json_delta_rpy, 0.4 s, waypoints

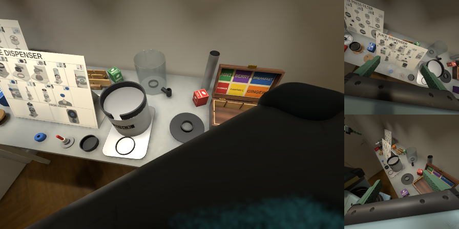R 156 -412 488, 73 46 -50, 47 -87 -13, 110. L 607 313 499, 56 -32 -76, -50 -87 0, 110. Base. Camera 155 -33 544, 49 -27 -83, -48 -88 0

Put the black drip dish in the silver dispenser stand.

{"right": {"position": {"x": -0.2, "y": -0.4, "z": -0.2}}, "left": {"position": {"x": -22.2, "y": -31.4, "z": -88.3}, "rotation": {"roll": 0.7, "pitch": 1.2, "yaw": 7.1}, "grip": 0.76}, "base": {"forward": -0.1, "left": -0.2, "turn_left": 0.0}}
